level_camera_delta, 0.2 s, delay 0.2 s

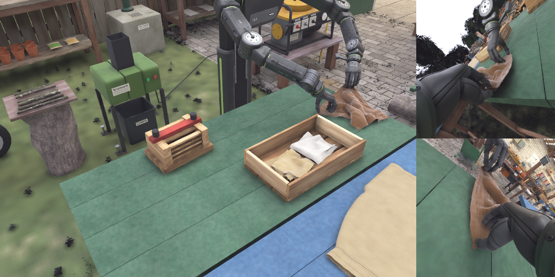R 467 845 1293, 1 100 0, 96 -1 27, 35, tips 12 15 104, 18 63 105, 3 63 105, -11 64 102, -23 65 92. L 613 808 1433, -12 93 -36, 29 38 88, 0, tips 15 -37 102, 20 -47 105, 4 -45 104, -11 -40 102, -23 -42 92. Base. Camera 858, -4 60 80, 100 6 0

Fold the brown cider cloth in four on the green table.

R500503500500500500465t503528492i499485496m500492498r500493500l500494500 L500501499500500500501t501481490i497513494m500506497r500499500l500500500 B500500500
